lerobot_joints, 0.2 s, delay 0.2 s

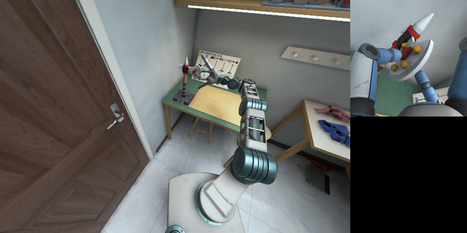R joints 52 -34 72 33 -67 -1 76, 829 -19 306, 64 76 -8, 76 -64 0, 41, tips 0 -30 157, 124 0 138, 0 30 157, -124 0 138. Torso joints 577. Base. Camera 17 163 765, 64 0 -77, 0 -100 0
{"j1.pos": 52.0, "j2.pos": -34.3, "j3.pos": 71.8, "j4.pos": 33.3, "j5.pos": -67.1, "j6.pos": -1.0, "j7.pos": 76.1, "grip.pos": 26, "thumb_x.pos": 0.0, "thumb_y.pos": -30.1, "thumb_z.pos": 157.1, "index_x.pos": 123.8, "index_y.pos": 0.0, "index_z.pos": 138.4, "middle_x.pos": 0.0, "middle_y.pos": 30.3, "middle_z.pos": 157.0, "ring_x.pos": -123.8, "ring_y.pos": 0.0, "ring_z.pos": 138.4, "t1.pos": 577.5, "forward.pos": 0.0, "left.pos": 0.0, "turn_left.pos": 0.0}

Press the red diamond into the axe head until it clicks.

{"j1.pos": 56.1, "j2.pos": -34.0, "j3.pos": 70.9, "j4.pos": 35.1, "j5.pos": -71.5, "j6.pos": -0.1, "j7.pos": 74.9, "grip.pos": 26, "thumb_x.pos": 0.0, "thumb_y.pos": -30.8, "thumb_z.pos": 156.5, "index_x.pos": 123.4, "index_y.pos": 0.0, "index_z.pos": 138.9, "middle_x.pos": 0.0, "middle_y.pos": 30.1, "middle_z.pos": 156.7, "ring_x.pos": -123.5, "ring_y.pos": 0.0, "ring_z.pos": 138.8, "t1.pos": 577.5, "forward.pos": -0.1, "left.pos": 0.0, "turn_left.pos": 0.0}
